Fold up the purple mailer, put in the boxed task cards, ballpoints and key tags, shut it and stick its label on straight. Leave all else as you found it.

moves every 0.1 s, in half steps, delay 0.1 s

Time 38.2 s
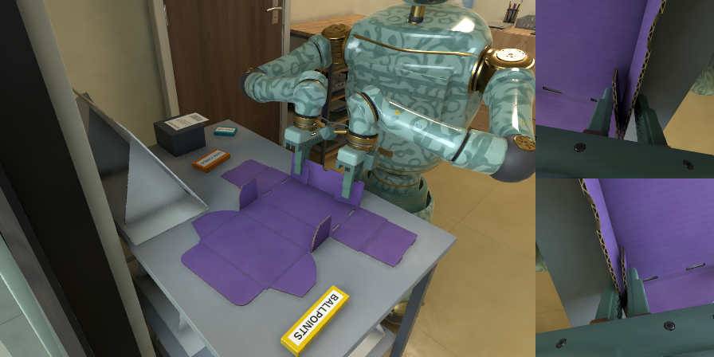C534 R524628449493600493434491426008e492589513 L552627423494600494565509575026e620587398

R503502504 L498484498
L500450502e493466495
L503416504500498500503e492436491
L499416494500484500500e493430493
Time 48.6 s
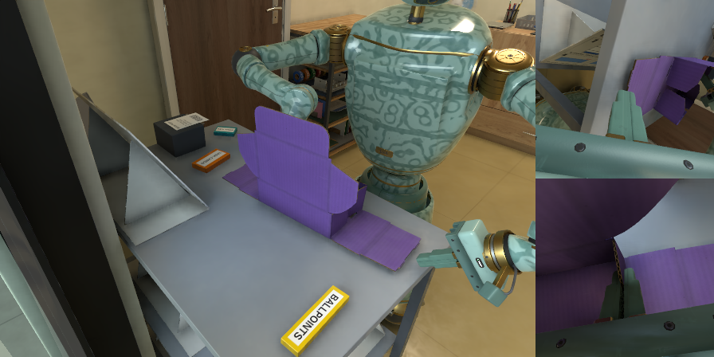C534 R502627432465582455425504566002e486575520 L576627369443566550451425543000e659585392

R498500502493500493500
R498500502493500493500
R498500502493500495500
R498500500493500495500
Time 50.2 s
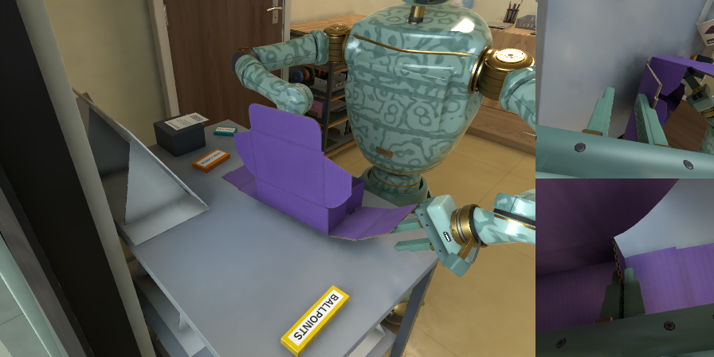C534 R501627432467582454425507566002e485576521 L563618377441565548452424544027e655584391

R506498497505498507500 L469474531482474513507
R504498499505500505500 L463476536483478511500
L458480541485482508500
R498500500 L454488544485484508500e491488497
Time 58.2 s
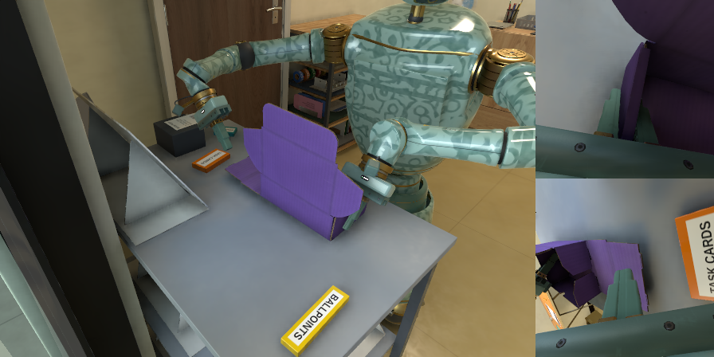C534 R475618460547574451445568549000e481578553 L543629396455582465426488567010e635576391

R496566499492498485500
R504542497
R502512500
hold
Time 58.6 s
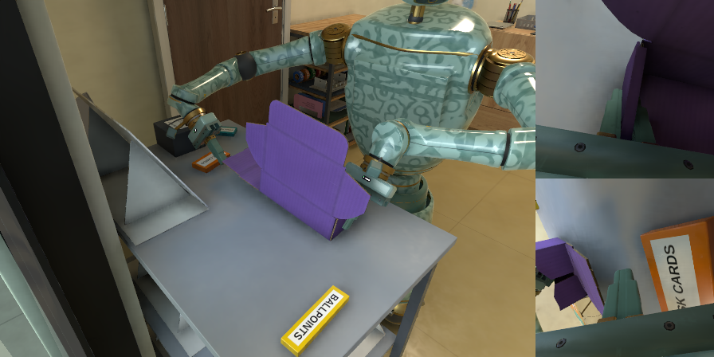C534 R473629461556565449452576544000e482586549 L543629396453581465427486567009e636577391

hold
R516498485500500500500
R532496473498500498500
R534486470
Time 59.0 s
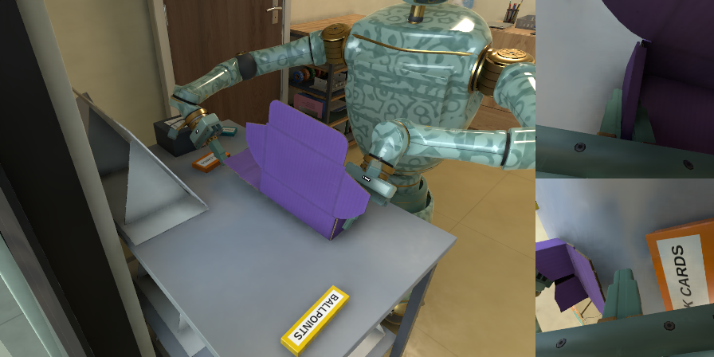C534 R475628459556565449452576544000e482586549 L543630396453581465427486567009e636577391

R530476473
R529468477 L500500500495500497500
R527464477498502500527e495482497 L500500500493500493500
R528464475495510505500 L496500503493500493500
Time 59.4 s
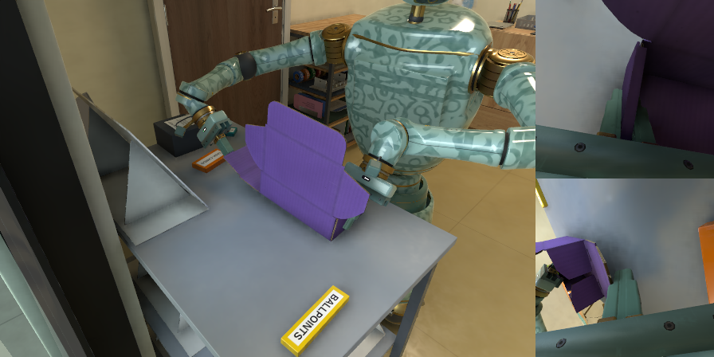C534 R482622453555565447452576544018e482584547 L544629396456582463426491567009e635576391

R532464473490518512535 L497502505493500495500
R535468468486522516500 L495502507495500495500
R535474468485526519507 L497502505495500495500
R537478466486524516500
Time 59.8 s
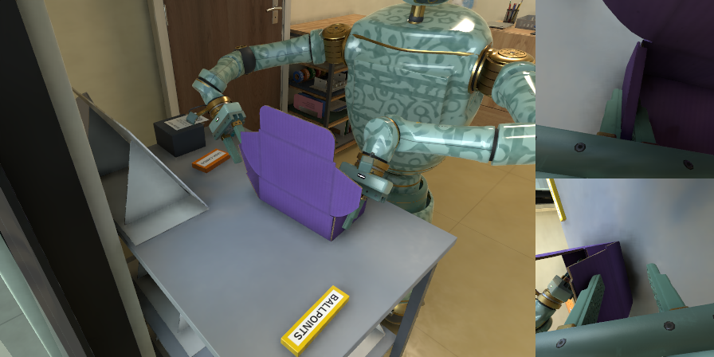C534 R488616447541565436451575545060e481582552 L543629396461582459426498567009e632575392

R543482463490518514500
R548488458492516513500
R550496456492514513500
R548506458497512517500
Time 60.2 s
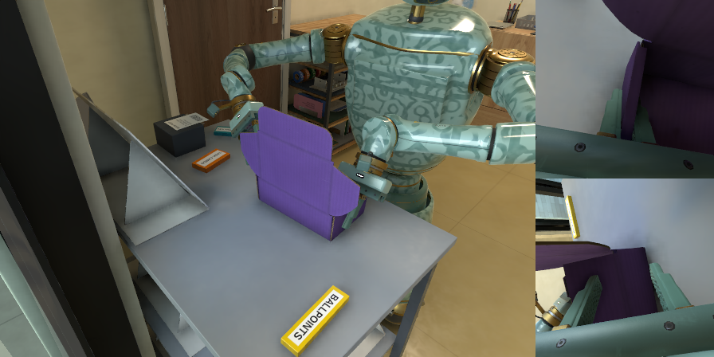C534 R498613438523564426450573547060e481580552 L543629396461582458426500568009e631575392

R541510463501510520497
R525506478502506514500
hold
hold
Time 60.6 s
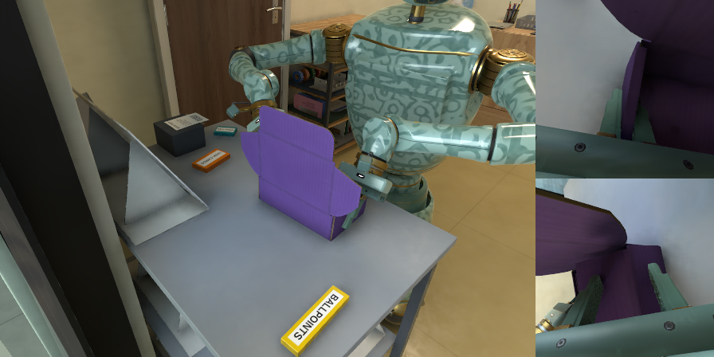C534 R505614432512565425445567550057e481580543 L543629396461582458426500567009e631575392

R500502500
hold
hold
hold
R504506497510502511500
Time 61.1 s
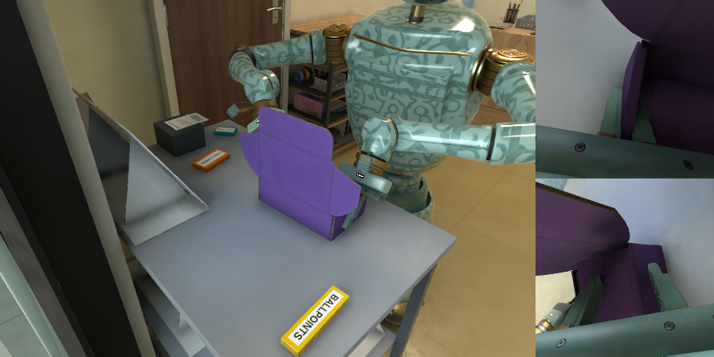C534 R505614432512565425445567550057e481580543 L544629396462582458426500567009e630575392

R507510495518502521503
R509510492520502525500 L498502502
R507510493523502527500
R505510495523502527500
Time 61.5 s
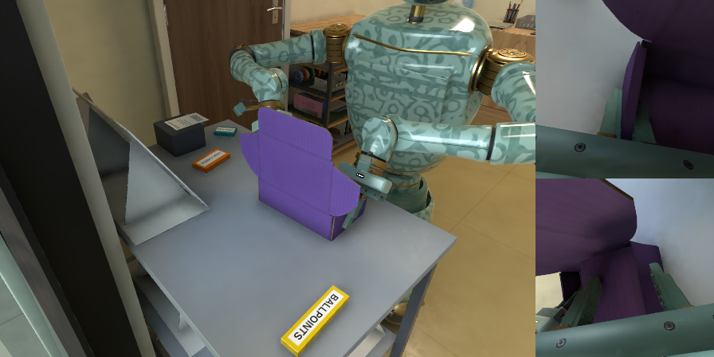C534 R506615431503573431438555556060e481578537 L544629396462582457426500567009e630575392

R506510497523502527500
R506512497521502527500e512470447
R504514497521502527500
R502514498521502527500
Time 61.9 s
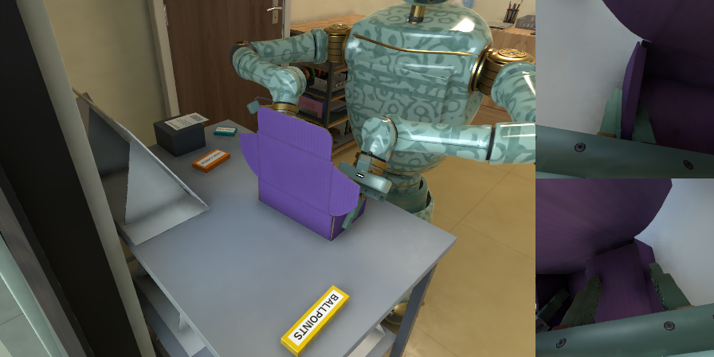C534 R508618429484582445430530565060e484571523 L543629396462582457426500567009e630575392

R500514500519502527500
R498516502517502528500
R494520503516502526491
R493524505509500517500
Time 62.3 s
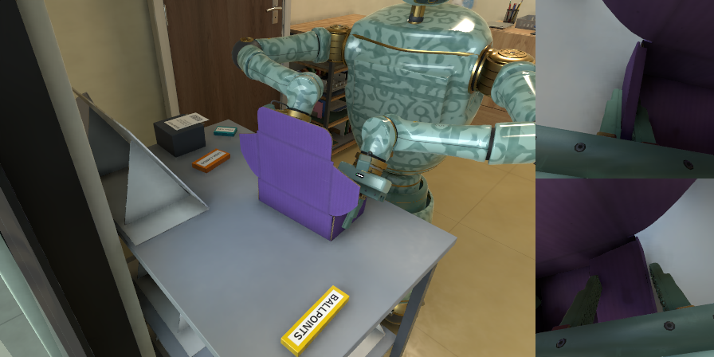C534 R508621430468583455427508568060e487568515 L543629396462582457426500567009e630575392

R493528507501500508491
R493530507
R493528507500500500493
R493516507
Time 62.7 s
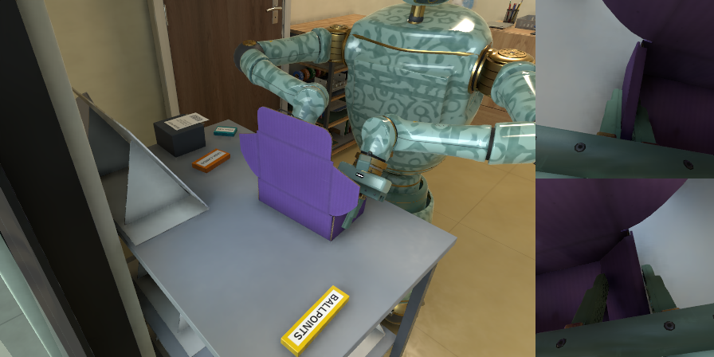C534 R507626431461582458427500568042e488570513 L543629396462582457426500567009e630575392

R493504507500500500491
R493494507
R495490505500500500492 L500502500500500500500
R495488505
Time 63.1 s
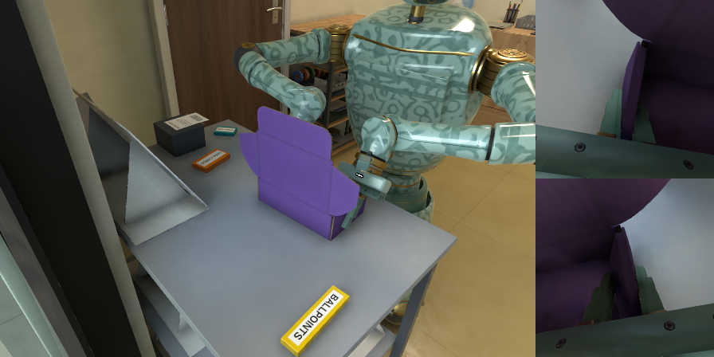C534 R505628432461582458427500568027e487571515 L543629396461582458426500567009e630575392

R495492505502500500490
R493490505
R495492505
R495492505501500504492
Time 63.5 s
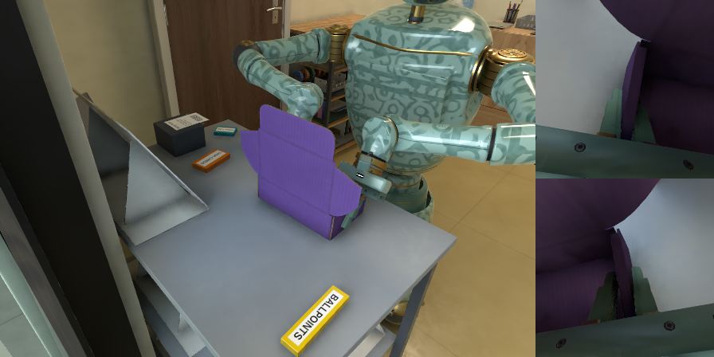C534 R504626433462582457426502568017e487570517 L543629397460582459426498567009e631575392

hold
R498496502500500502495
R500498500500502502494
R502500500
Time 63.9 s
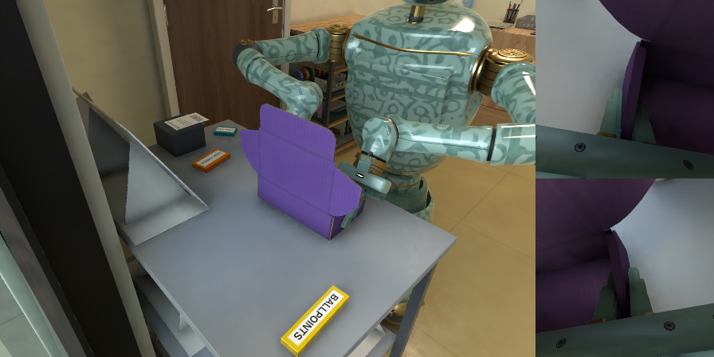C534 R504625433462582457426501568011e486570517 L543629397460582459426498567009e631575392

R502500500500500500500
R502500500500500500496
hold
hold
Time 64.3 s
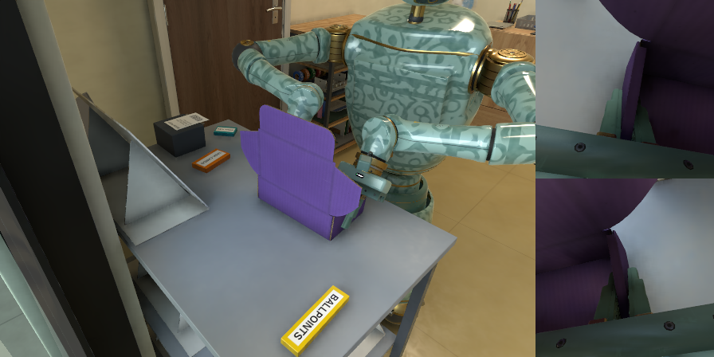C534 R504626433460582458427499568010e487570516 L543629396461582458426499567009e630575392

hold
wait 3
R500506502498500498508
R500518502
R500524500500500500500
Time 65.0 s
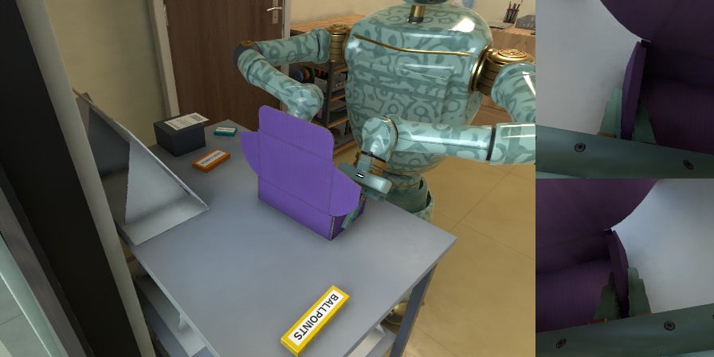C534 R504628433461582457427501568010e487572517 L543629396462582457426501567009e630575392

R500526500
R500534500
R500538502
R500526500
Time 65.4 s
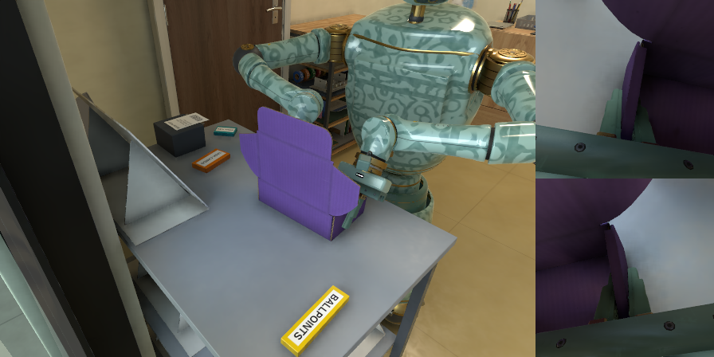C534 R504631433461582457427500568010e487573516 L543629396462582457426501567009e630575392

hold
hold
hold
hold
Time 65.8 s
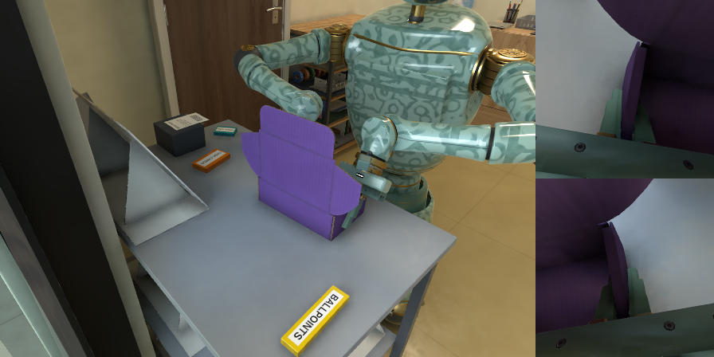C534 R504631433461582458427500568009e487574516 L543629396462582457426500567009e630575392

R500506500500500500514 L500498502500500502515
R502496502 L503494504
R502492502 L503492506
R505486505498500502503 L505484507500500500503
R520458521 L519458517
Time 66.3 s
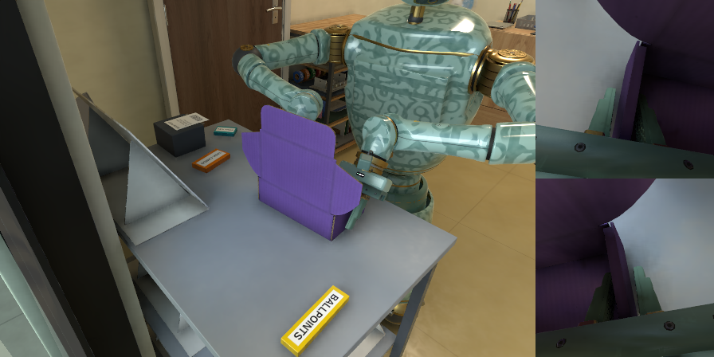C534 R505630433462582458426500568027e487573516 L544629397461582457426500567027e631574392

R532428537498500500503e494446513 L533432529500502500500
R533414552 L542420534
R517420558504500499525 L547420531502502498507
R480444564515496490500 L556426521505508491500
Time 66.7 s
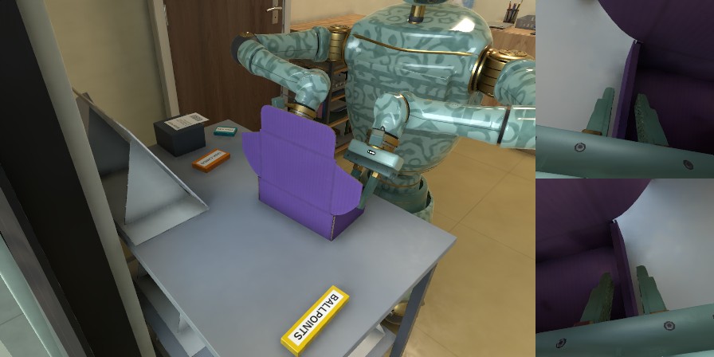C534 R510617441461581457426501568029e485564520 L550616402461582458426500568027e634566391

R444466568525494480521 L565432512509516482505
R423484565529492477500 L573440502514524473500
R414494560527492479506 L582448493515528469506
R411498553525492482500 L585452488515528469500
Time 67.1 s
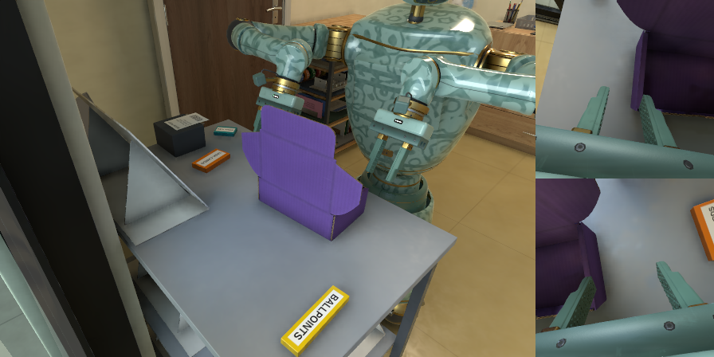C534 R500608455473591469423499564076e481558536 L564601405467588467435503576039e647556391

R407498549525494482500 L585452488517528467505
R404500544523494482500 L585452488517530467500
R403502540523494482500 L579456487515528469500
R408514535523494482500 L549472492509516480500
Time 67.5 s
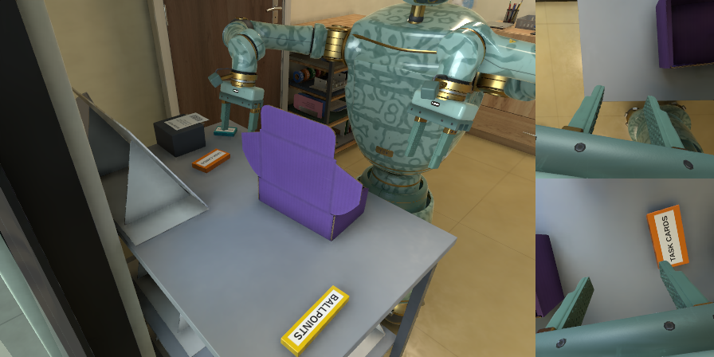C534 R476608466490599487419500559082e480559545 L585590402485598486457506590050e662549393

R418532529522494484500 L518490499
R447558521513496492500 L504498501502500498500
R479572507 L502500500
R496548503
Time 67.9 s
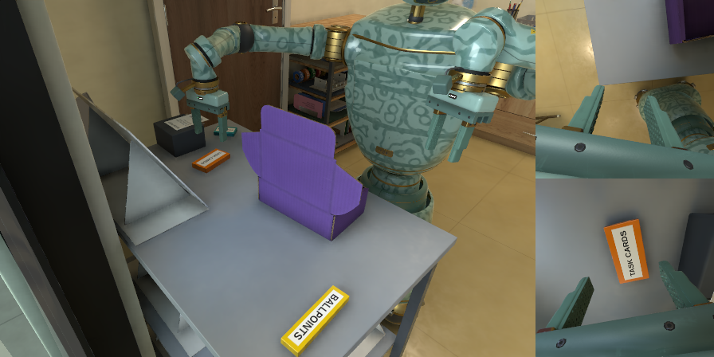C534 R462616472501600499417501556082e480563542 L589587402490599490462506592050e663548394

R500516500500500502500
hold
hold
R502530500500500500497
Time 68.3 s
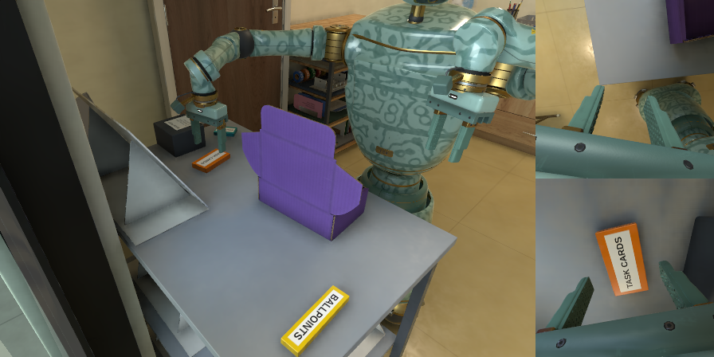C534 R461622472500600500417500556082e480566542 L589587402490599490462506592050e663548394

R502558500
R500558500
R500540500
R500518502
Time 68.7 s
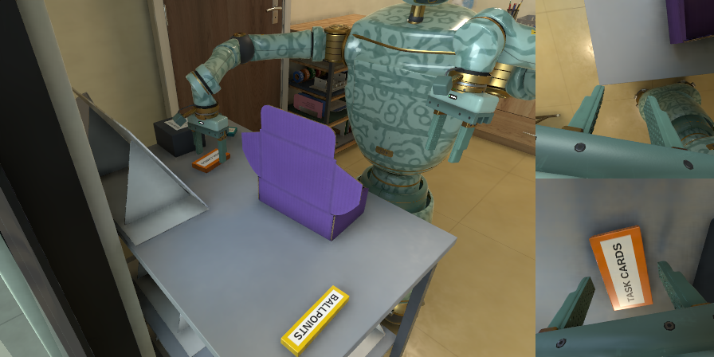C534 R461633472500600500417500556079e480572541 L589587402490599490462506592050e663548394

R500504500
hold
R502498502500498500497
R502498502
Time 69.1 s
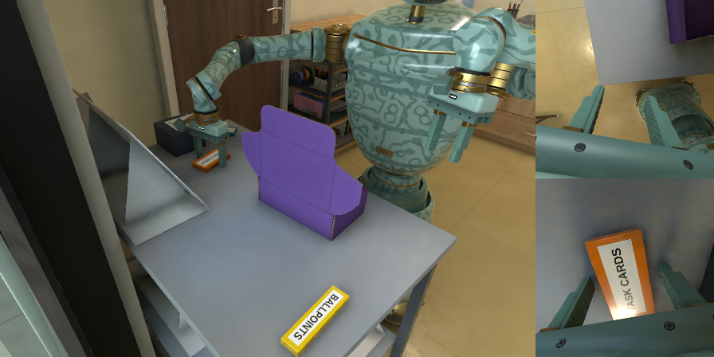C534 R461634472500600500417500556076e480572541 L589587402490599490462506592050e663548394

R500498500500500502497
hold
R500500502500500500497
hold
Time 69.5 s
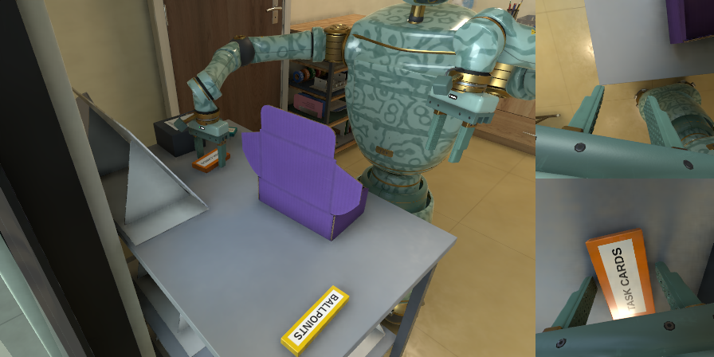C534 R461634472500600500417500556070e480572541 L589587402490599490462506592050e663548394

R500498502500500500497
R502498500
R502498500500500500497
hold
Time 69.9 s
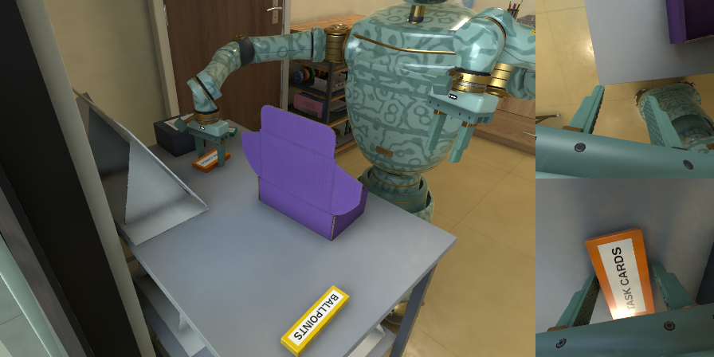C534 R461634472500600500417500556064e480572541 L589587402490599490462506592050e663548394

R500500500500500500497
hold
R500498502500500500497
R500498502
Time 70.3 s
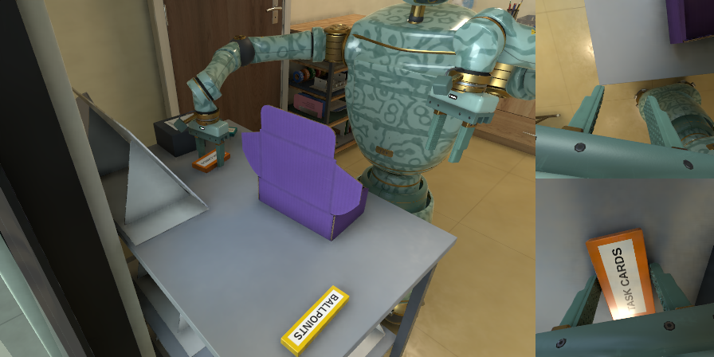C534 R461634472500600500417500556058e480572541 L589587402490599490462506592050e663548394

R500498500498500500497
hold
R500500502500500500497
hold
hold
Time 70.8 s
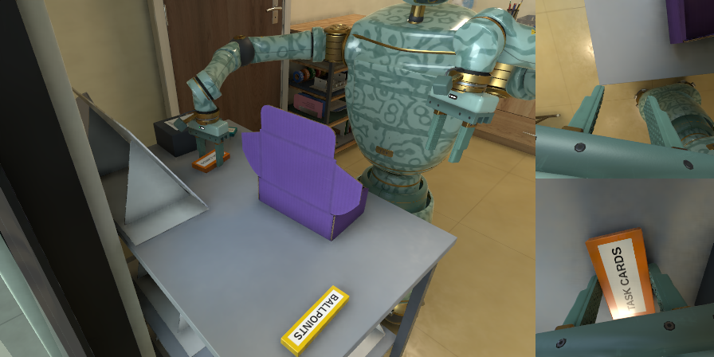C534 R461634472500600500417500556056e480572541 L589587402490599490462506592050e663548394

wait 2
R502454500
R502408502
R502390502
R510398498
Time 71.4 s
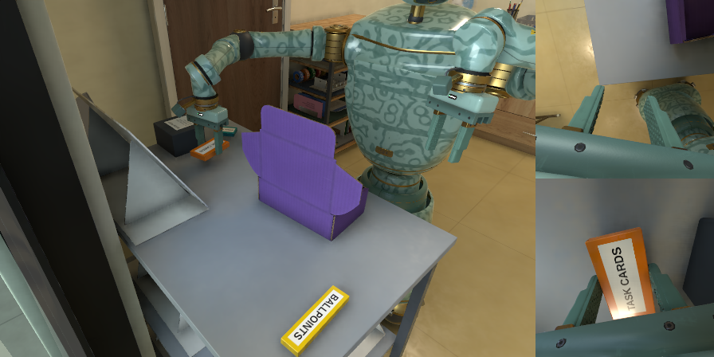C534 R461621472500600500417500556055e480567542 L589587402490599490462506592050e663548394

R540426485500502500500
R573456472500504500500
R592480465500506500500
R598494464502506498500
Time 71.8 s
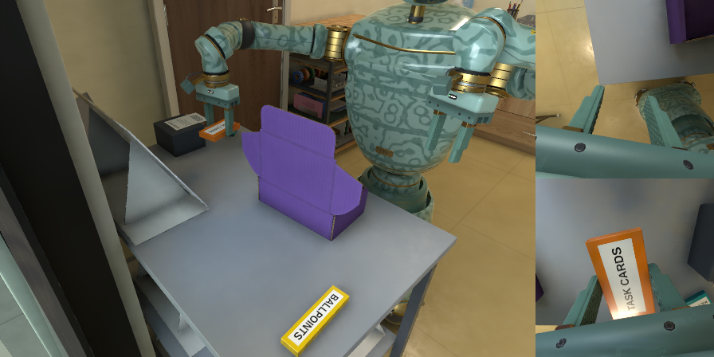C534 R472608468499600499418500557055e481559540 L589587402490599490462506592050e663548394

R595498459502506498500
R591498449500506500500
R585498438498506500500
R578500431500506498500
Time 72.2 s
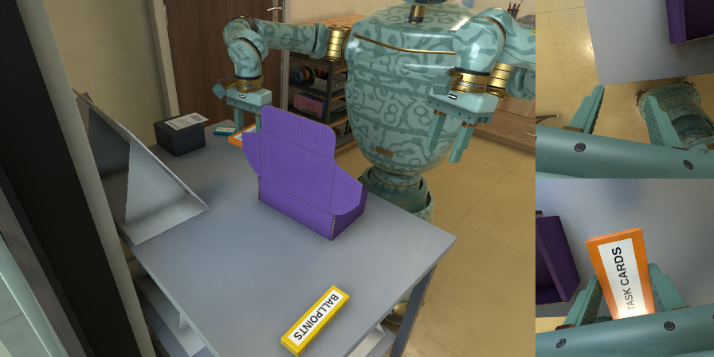C534 R495607455499600500421499562055e484554527 L589587402490599490462506592050e663548394

R573500426500504498500
R573498424498504498500
R571498424498506500500
R567502426500506500500 L500498502
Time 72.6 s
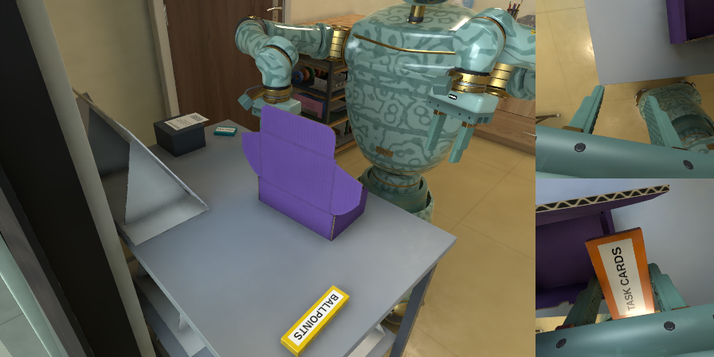C534 R509608440500600500424500565055e490553513 L589587402490599490462506592050e663548394

R557518438498504500500
R543530453498504500500
R521522476
R505508493
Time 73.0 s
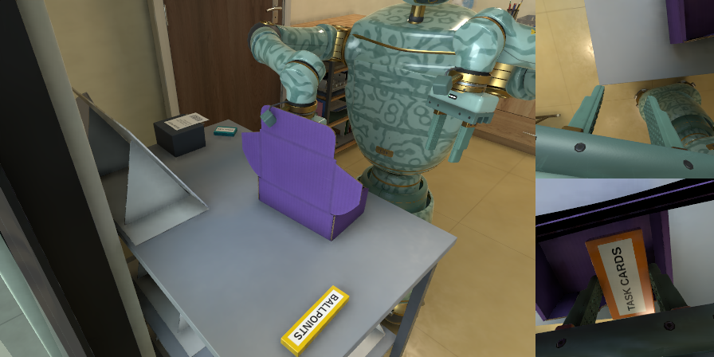C534 R520612428500600501426499567055e500554498 L589587402490599490462506592050e663548394

hold
R500498502
R500504502
R498538500
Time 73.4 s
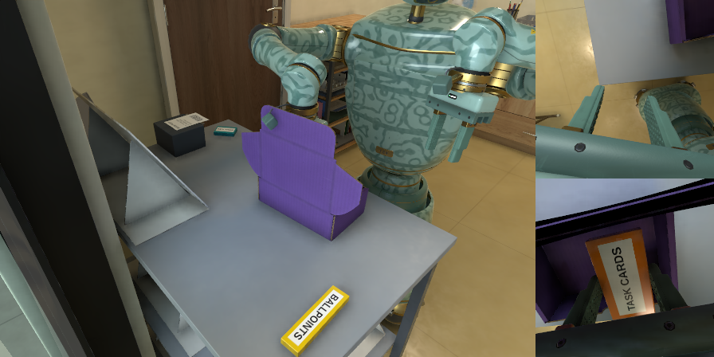C534 R520613428500600500426500567055e500555497 L589587402490599490462506592050e663548394

R498572498
R498576498
R500562500
R500544502
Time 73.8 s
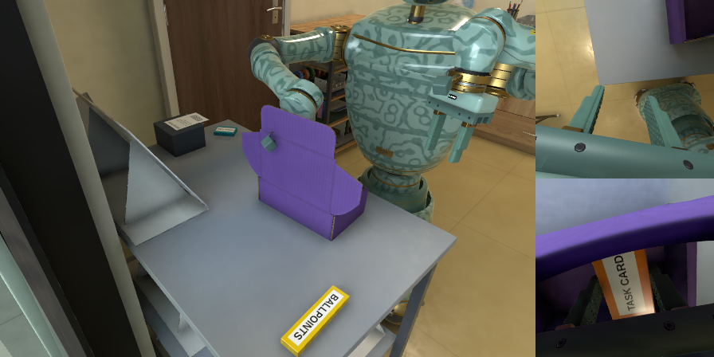C534 R520627427500600500426500567055e500563496 L589587402490599490462506592050e663548394

R500528502
R500514502
R500504500
hold
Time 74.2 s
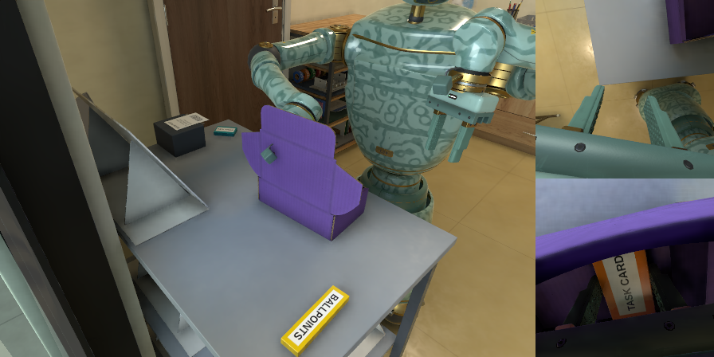C534 R520633427500600500426500567055e500567496 L589587402490599490462506592050e663548394

R502500502500500500513
hold
R500498502
hold
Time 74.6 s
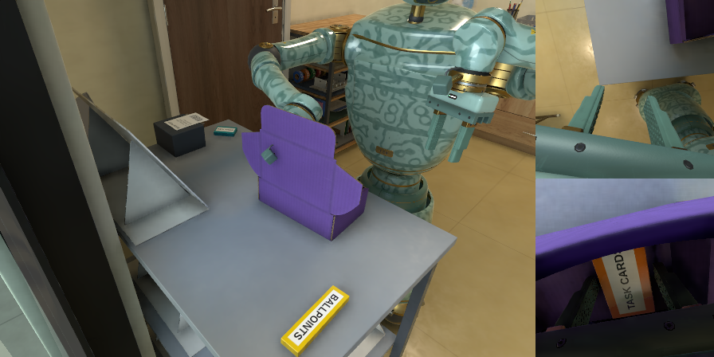C534 R520633428500600500426500567068e500567496 L589587402490599490462506592050e663548394

R500498500
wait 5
R503498504
hold
hold
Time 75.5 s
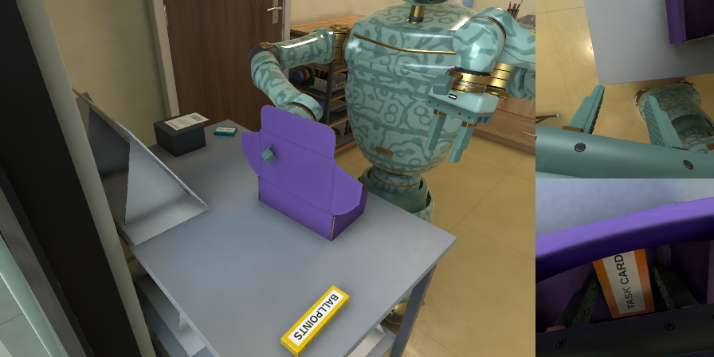C534 R520633428500600500426500567068e500567496 L589587402490599490462506592050e663548394

hold
R500456500
R500412502
R497398509
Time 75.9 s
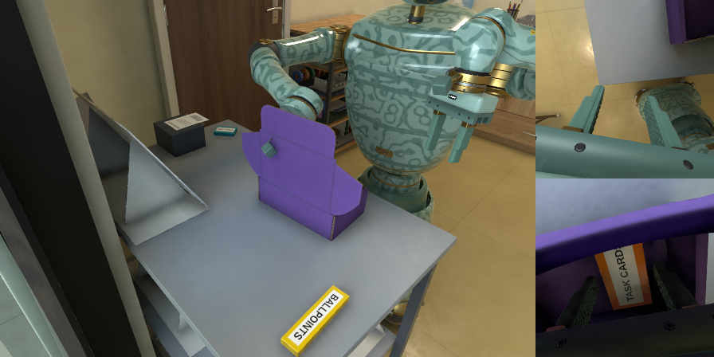C534 R520626428500600500426500567068e499565496 L589587402490599490462506592050e663548394

R491406518500502500503
R476428540500512500500
R462452565500522500505
R452476581500526498500
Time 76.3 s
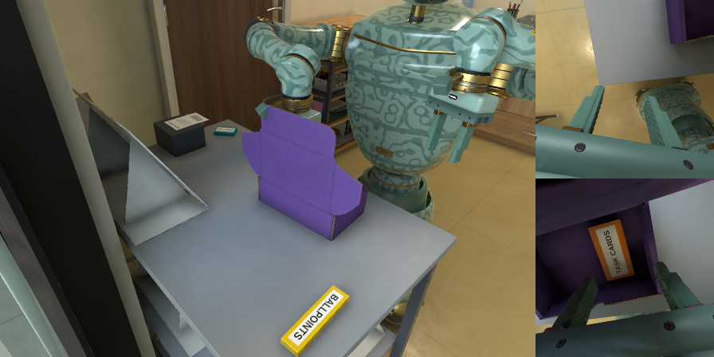C534 R516608434499600499430500572074e497552502 L589587402490599490462506592050e663548394

R449494587502528498500
R449502587502528500500
R449502587502528500500
R449502587502526500500
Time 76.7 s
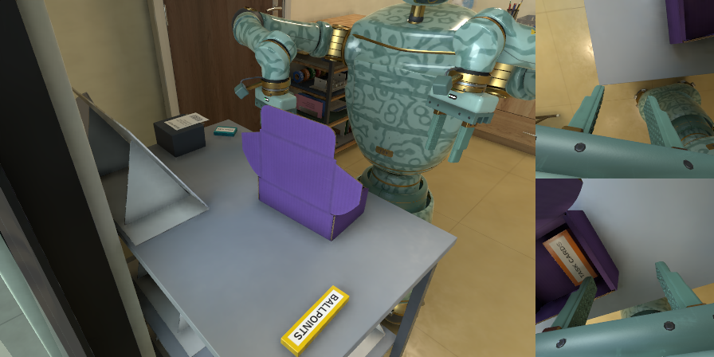C534 R505606453500600499447501585073e487549521 L589587402490599490462506592050e663548394

R447504589502526500500
R447502589500528500500
R449504589502528500500
R449502587502528500500
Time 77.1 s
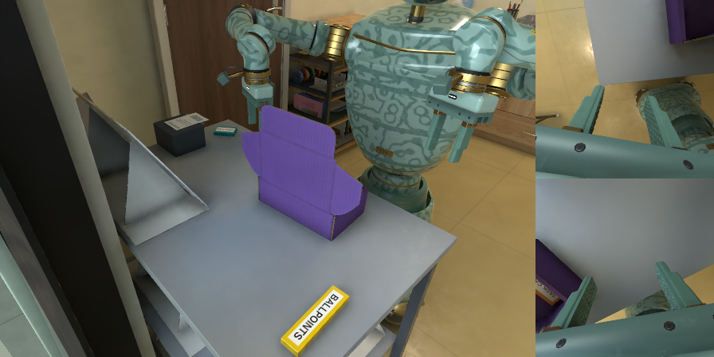C534 R494607472500600499466501594073e482549542 L589587402490599490462506592050e663548394

R447504587502528500500
R447504589502526502500
R447504589502528502500
R447502589500528500500
